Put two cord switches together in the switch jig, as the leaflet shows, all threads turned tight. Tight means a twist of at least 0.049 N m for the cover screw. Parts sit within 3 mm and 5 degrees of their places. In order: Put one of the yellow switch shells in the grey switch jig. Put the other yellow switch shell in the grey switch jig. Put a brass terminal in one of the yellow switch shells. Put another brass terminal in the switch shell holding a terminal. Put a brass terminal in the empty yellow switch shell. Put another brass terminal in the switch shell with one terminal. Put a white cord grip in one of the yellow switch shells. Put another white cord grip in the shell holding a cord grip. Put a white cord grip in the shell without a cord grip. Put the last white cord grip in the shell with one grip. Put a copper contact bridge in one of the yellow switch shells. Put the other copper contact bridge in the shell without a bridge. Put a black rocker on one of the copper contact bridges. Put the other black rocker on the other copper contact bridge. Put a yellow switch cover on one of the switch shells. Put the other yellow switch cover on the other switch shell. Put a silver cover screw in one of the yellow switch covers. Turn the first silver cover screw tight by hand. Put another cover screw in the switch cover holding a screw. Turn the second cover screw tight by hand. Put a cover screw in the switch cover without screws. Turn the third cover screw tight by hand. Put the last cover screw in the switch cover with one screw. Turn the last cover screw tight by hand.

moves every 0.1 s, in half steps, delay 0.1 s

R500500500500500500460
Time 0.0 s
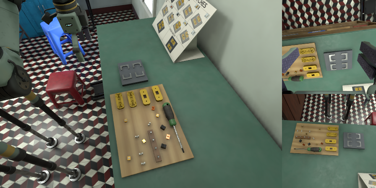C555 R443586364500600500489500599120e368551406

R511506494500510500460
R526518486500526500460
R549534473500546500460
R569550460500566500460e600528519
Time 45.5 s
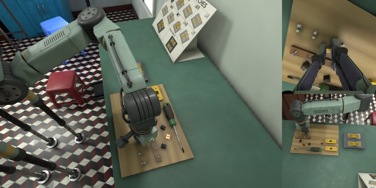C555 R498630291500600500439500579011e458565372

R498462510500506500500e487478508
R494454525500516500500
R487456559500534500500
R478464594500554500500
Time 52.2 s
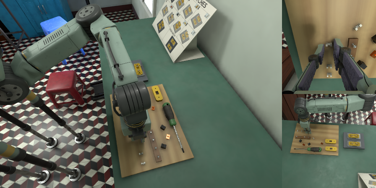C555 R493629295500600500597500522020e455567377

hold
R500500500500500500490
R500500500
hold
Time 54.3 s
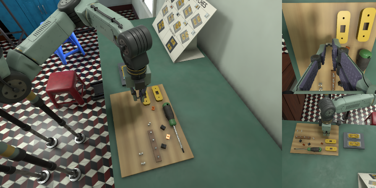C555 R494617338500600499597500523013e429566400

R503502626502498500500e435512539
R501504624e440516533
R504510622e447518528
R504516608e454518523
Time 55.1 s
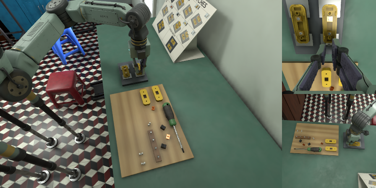C555 R495623375500600500597500524013e413573410

hold
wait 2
R500504498
R500508498
R500510498
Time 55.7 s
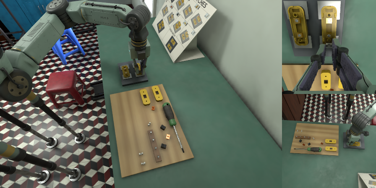C555 R495624375500600500597500524013e413574410

R500508500502502500500
R500506500
R500506500
R500506500
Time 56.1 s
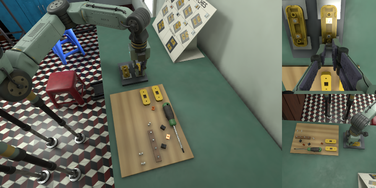C555 R495626375499600501597500523013e413574410

R500506500
R500504500
hold
hold
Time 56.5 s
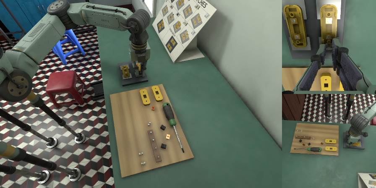C555 R495627375500600501597500523013e413575410

R500500500500500500510
R500500500500500500506
hold
hold
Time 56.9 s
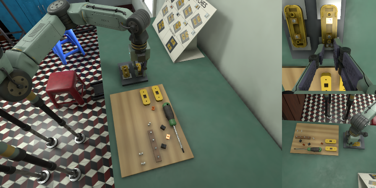C555 R495627375500600501597500523019e413575410

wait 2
R500490500
R501478496
R501470480e507478493
R503470456e514474490
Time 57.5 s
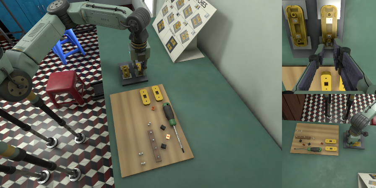C555 R495624375500600501597500523019e413573410

R502476419e533478483
R505484389e550484475
R505492371e561486469
R504496365498498500500e569484460
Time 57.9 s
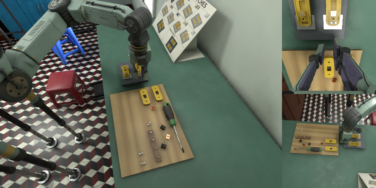C555 R496620357500600501597500523019e423568405

R505500363e574488455
R504500365e575484447
R505500363e580488437
R504500365e577488431
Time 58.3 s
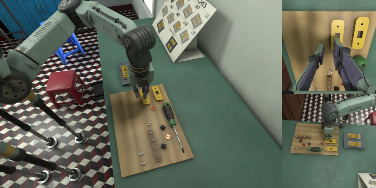C555 R497619329500600501597500524019e439565394

R504502367e576492425
R505500363e576490414
R507500363e573492406
R506502367e563494406
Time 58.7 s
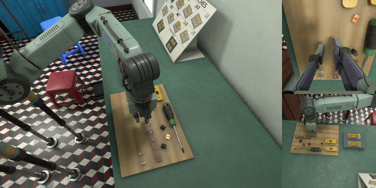C555 R498619302500600501597500524019e454563376

R503508371e557498403
R504514381e548502408
R503520413
R502526444
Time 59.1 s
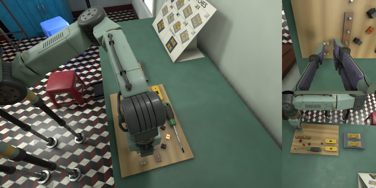C555 R499621276500600501597500524019e464563357

R502522476
R501512492
hold
hold
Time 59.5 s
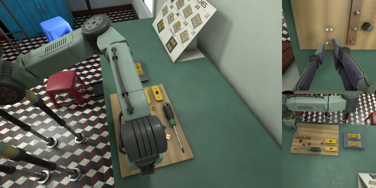C555 R499625271500600501597500524019e466565355

R502508500
R502518500
R500520500
R500516500
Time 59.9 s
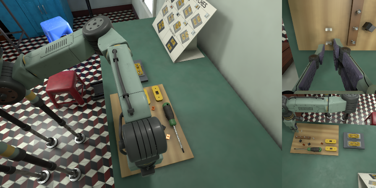C555 R499628271500600500597500524019e466567355

R500512500
R500510500
hold
hold
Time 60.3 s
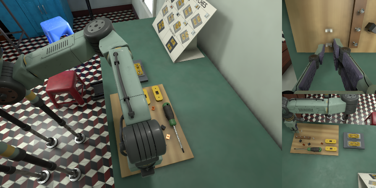C555 R499630271500600500597500524019e467568355

R500500500500500500491
hold
hold
hold
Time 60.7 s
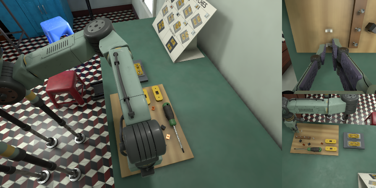C555 R499630271500600500597500524013e467568355

R500500500500500500495
hold
hold
hold
R500488500
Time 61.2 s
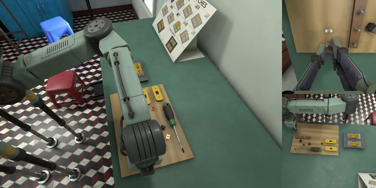C555 R499630271500600500597500524013e467568355

R500474502e493482503
R500460514e488474512
R499452534
R495456572
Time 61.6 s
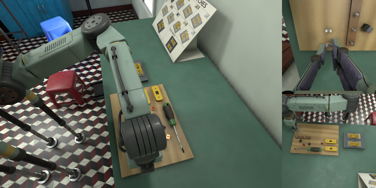C555 R499622274500600500597500524013e464564358

R494466608e452488590
R492480634e437494608
R491490638e431500605
R491498642e426508602
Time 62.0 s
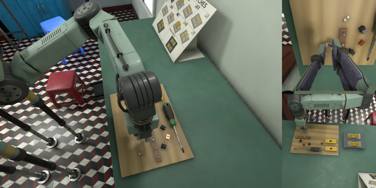C555 R497618299500600500597500524013e453562377

R490500644e421512595
R490502644e416514588
R490500644e413514578
R491500640e415512566
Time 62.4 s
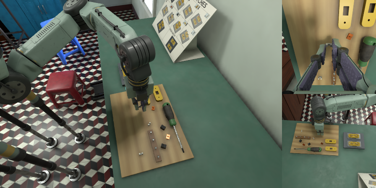C555 R495617328500600500597500524013e436565396

R493500641e416514558
R493500641e420518550
R491500642e423518543
R491502638e428516536
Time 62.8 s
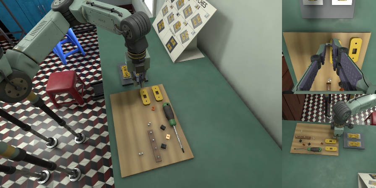C555 R494617357500600500597500524013e419569407

R491504640e431514530
R491508636e442518524
R493516626e451520519
R494524592e466518513
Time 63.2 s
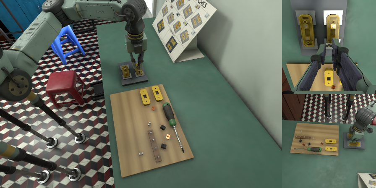C555 R492619385500600499597500524013e407573412

R498530556e483516507
R500524524e489512504
R501516508e496504501
Re500500500
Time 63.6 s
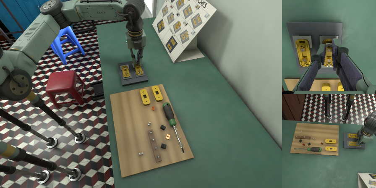C555 R491624392500600500597500524013e404575413

hold
hold
hold
R500504500
R500508500
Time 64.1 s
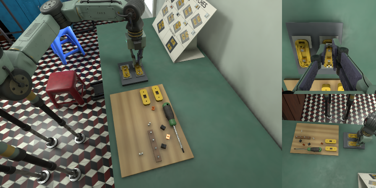C555 R491624392500600500597500524013e404575413

R500510500500500498500
R500508500
R500506500
R500506500
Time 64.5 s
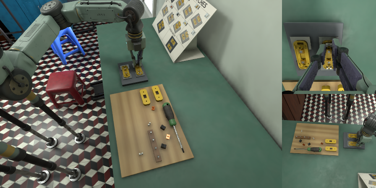C555 R491626392501600501597499524013e404576413

R500506500
R500506500
hold
hold
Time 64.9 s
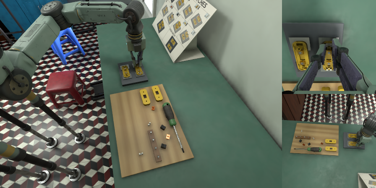C555 R491627392501600501597499524013e404577413

R500502500498500500510
R500502500498500500506
hold
hold
hold
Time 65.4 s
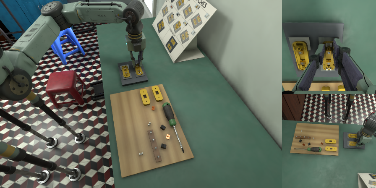C555 R491627392501600500597499524019e403577413

hold
R500490500
R501478496
R501470480
R502470458e511478494
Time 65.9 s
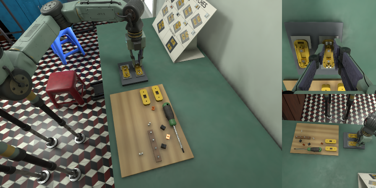C555 R491623391501600500597499524019e404576413

R503476426e524476489
R505484398e534480487
R507492376e551484482
R507496372e560486477
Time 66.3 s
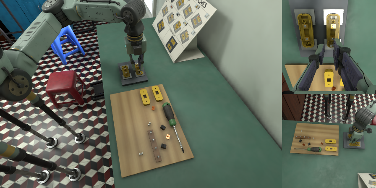C555 R492620372501600500597499524019e411571410

R506500367e565484471
R506500369
R507500372
R508500370e578486453
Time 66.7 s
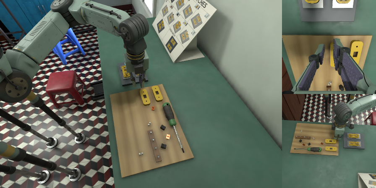C555 R494619345501600500597499524019e425569404

R506500365e581482444
R506500369500498502500e580482437
R507500372e579488431
R508500368e579486421
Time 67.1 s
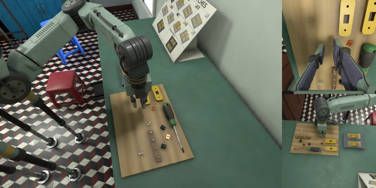C555 R495619318500600501597500525019e442565391

R508502370e573490418
R508502370e570492412
R507508374e564498411
R505512385e553502415
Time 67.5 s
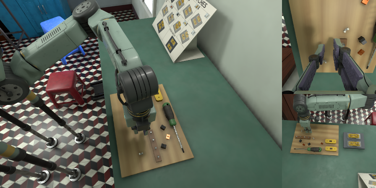C555 R497620291500600501597500525019e457563372

R504520418e538508437
R504526448e524512461
R501522478
R501512492
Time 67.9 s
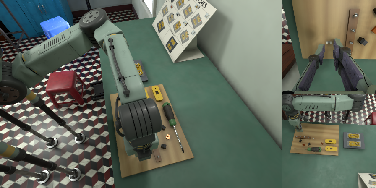C555 R497625279500600501597500525019e463565362

R500504500
hold
hold
hold
R500508502
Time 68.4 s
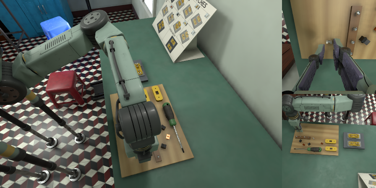C555 R497625279500600500597500525019e463565362

R500516502
R500518500
R500516500
R500512500
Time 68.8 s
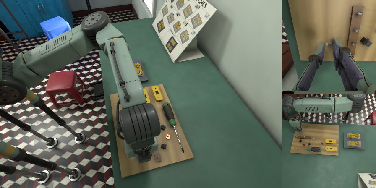C555 R497628279500600500597500525019e463567363

R500508500
R500504500
hold
hold
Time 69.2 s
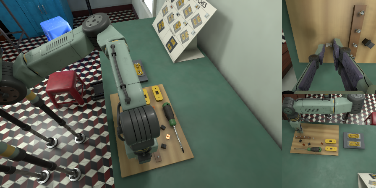C555 R497629279500600500597500525019e463568363

R500500500500502500491
hold
hold
hold
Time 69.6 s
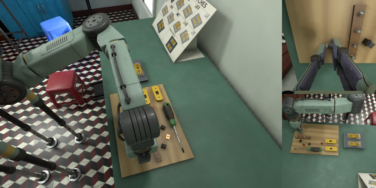C555 R497629279500600500597500524014e463568363

R500500500500500500495
hold
hold
hold
R500488500
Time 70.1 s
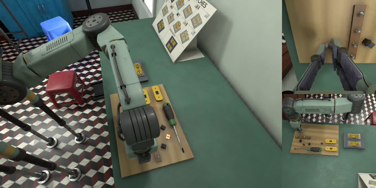C555 R497630279500600500597500524013e463568363

R500474502
R498458514e488478510
R495454534e478472527
R487456573e458476560
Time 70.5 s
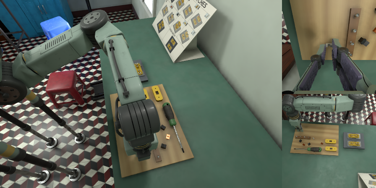C555 R497622282500600500597500524013e461564365

R479466610e440488592
R474480634e425500608
R473492639e417508605
R472498641e408512599
